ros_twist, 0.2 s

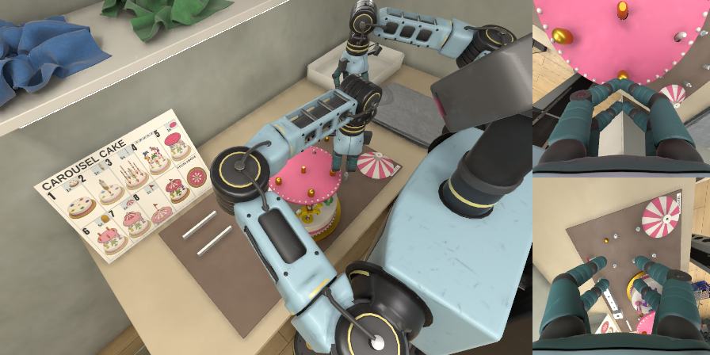R 427 -391 1118, 0 0 -100, -93 36 0, 36, tips 18 -26 131, 19 25 131, -19 25 131, -19 -26 131. L 292 -137 1090, 0 0 -100, 51 -86 0, 0, tips 19 4 131, 19 -6 131, -19 -3 131, -19 8 131. Base. Camera 108 334 1664, 43 -44 -79, -76 -65 -6

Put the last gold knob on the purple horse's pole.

right_twist: {linear: {x: 0.062, y: 0.001, z: -0.101}, angular: {x: 0.00, y: 0.00, z: -0.23}}
right_gripper: {position: 0.050}
right_thumb: {thumb_x: 0.000, thumb_y: -0.010, thumb_z: 0.000}
right_index: {index_x: 0.000, index_y: 0.012, index_z: 0.000}
right_middle: {middle_x: 0.000, middle_y: 0.012, middle_z: 0.000}
right_ring: {ring_x: 0.000, ring_y: -0.010, ring_z: 0.000}
left_twist: {linear: {x: 0.007, y: 0.040, z: 0.090}, angular: {x: 0.00, y: 0.00, z: 0.00}}
left_gripper: {position: 0.009}
left_thumb: {thumb_x: 0.000, thumb_y: 0.110, thumb_z: 0.018}
left_index: {index_x: 0.000, index_y: -0.127, index_z: 0.032}
left_middle: {middle_x: 0.000, middle_y: -0.132, middle_z: 0.030}
left_ring: {ring_x: 0.000, ring_y: 0.118, ring_z: 0.030}
cmd_vel: {linear: {x: 0.000, y: 0.000}, angular: {z: 0.00}}
